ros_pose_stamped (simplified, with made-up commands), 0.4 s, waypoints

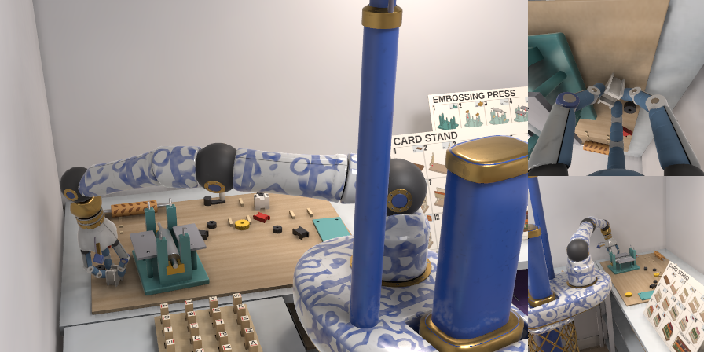R 517 442 46, 14 -21 -97, 71 70 -5, 21, tips 0 -27 150, 12 8 147, -12 9 147. Base. Camera -885 794 935, 80 -43 -43, -48 -88 -1
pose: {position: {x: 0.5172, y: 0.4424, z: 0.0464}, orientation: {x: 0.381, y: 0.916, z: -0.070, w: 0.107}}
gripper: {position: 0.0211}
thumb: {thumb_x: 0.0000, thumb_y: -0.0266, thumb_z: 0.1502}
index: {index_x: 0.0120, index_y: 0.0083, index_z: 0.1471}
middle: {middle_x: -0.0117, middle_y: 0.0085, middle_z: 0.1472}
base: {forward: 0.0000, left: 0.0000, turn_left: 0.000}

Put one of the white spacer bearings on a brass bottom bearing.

pose: {position: {x: 0.5155, y: 0.4382, z: 0.0944}, orientation: {x: 0.393, y: 0.911, z: -0.070, w: 0.106}}
gripper: {position: 0.0062}
thumb: {thumb_x: 0.0000, thumb_y: -0.0187, thumb_z: 0.1481}
index: {index_x: 0.0119, index_y: 0.0007, index_z: 0.1451}
middle: {middle_x: -0.0109, middle_y: 0.0011, middle_z: 0.1451}
base: {forward: -0.0001, left: 0.0001, turn_left: 0.000}
